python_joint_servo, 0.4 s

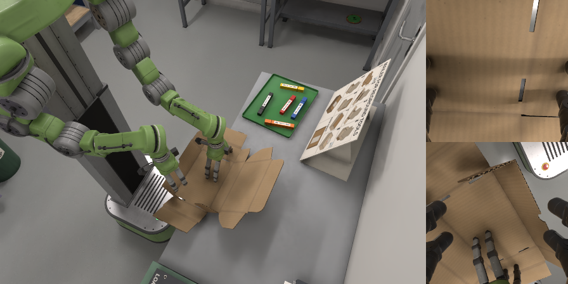R joints -13 -43 84 70 127 145 -12, 389 -105 952, -1 8 -100, -86 51 5, 99, tips 18 -57 147, 18 58 147, -18 58 146, -18 -57 147. L joints -18 6 18 77 44 -125 -28, 486 68 815, 1 0 -100, 0 100 0, 126, tips 18 74 147, 18 -74 146, -18 -74 146, -18 74 147. Torso joints 762. Base. Camera 816 -459 1900, -31 47 -83, 90 44 -9
right.servo_j([-0.229, -0.744, 1.472, 1.222, 2.221, 2.527, -0.213])
right.gripper.move(0.099)
right.move_thumb(0.018, -0.057, 0.147)
right.move_index(0.018, 0.058, 0.147)
right.move_middle(-0.018, 0.058, 0.146)
right.move_ring(-0.018, -0.057, 0.147)
left.servo_j([-0.310, 0.101, 0.317, 1.348, 0.767, -2.189, -0.495])
left.gripper.move(0.126)
left.move_thumb(0.018, 0.074, 0.147)
left.move_index(0.018, -0.074, 0.146)
left.move_middle(-0.018, -0.074, 0.146)
left.move_ring(-0.018, 0.074, 0.147)
torso.move(0.762)
base.move(0.000, 0.000, 0.000)

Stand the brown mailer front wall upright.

right.servo_j([-0.368, -0.747, 1.350, 1.250, 2.322, 2.326, -0.400])
right.move_index(0.018, 0.058, 0.146)
left.servo_j([-0.306, 0.099, 0.294, 1.343, 0.745, -2.147, -0.530])
left.gripper.move(0.117)
left.move_thumb(0.017, 0.067, 0.149)
left.move_index(0.018, -0.064, 0.150)
left.move_middle(-0.018, -0.071, 0.147)
left.move_ring(-0.018, 0.070, 0.148)
torso.move(0.761)
